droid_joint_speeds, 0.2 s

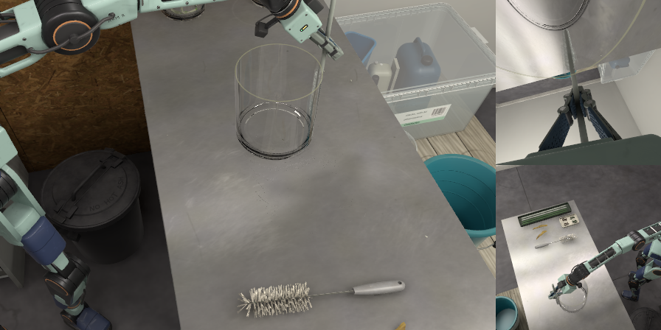R joints -53 71 9 26 -19 42 16, 559 713 234, 45 48 -75, -72 69 1, 5. Torso joints 445. Camera 847 -155 926, -32 54 -78, 86 51 1

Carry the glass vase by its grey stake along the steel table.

[0.00, 0.03, 0.01, -0.06, 0.00, 0.02, -0.01, 1.00, 0.000]
